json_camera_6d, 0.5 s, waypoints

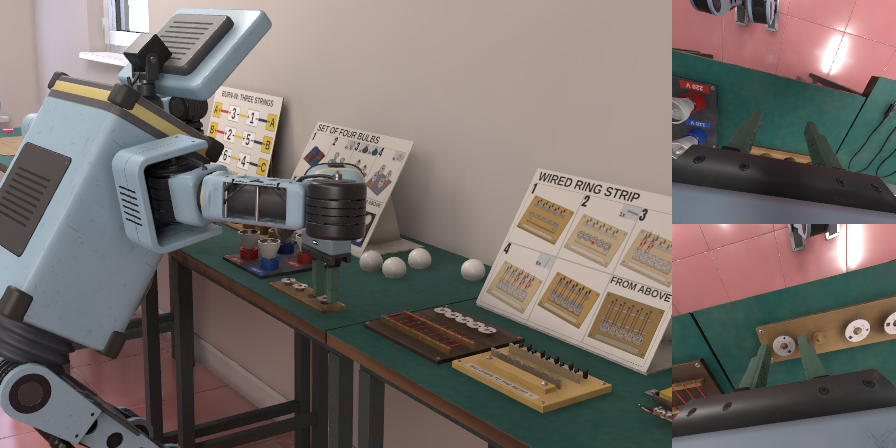R -21 136 1859, -2 97 24, -54 -21 81, 38. L -351 -76 2282, 0 97 24, -54 -20 82, 60. Base. Camera 603, 1 -97 -24
{"right": {"position": [-0.021, 0.136, 1.859], "rotation": [-0.840, 0.117, -0.529, -0.542, -0.208, 0.814], "gripper": 0.038}, "left": {"position": [-0.351, -0.076, 2.282], "rotation": [-0.840, 0.125, -0.528, -0.542, -0.202, 0.816], "gripper": 0.060}, "base": [0.000, 0.000, 0.000]}

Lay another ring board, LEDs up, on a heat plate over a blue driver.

{"right": {"position": [-0.021, 0.139, 1.860], "rotation": [-0.840, 0.117, -0.529, -0.542, -0.208, 0.814], "gripper": 0.026}, "left": {"position": [-0.351, -0.077, 2.282], "rotation": [-0.840, 0.125, -0.528, -0.542, -0.202, 0.816], "gripper": 0.060}, "base": [0.000, 0.000, 0.000]}
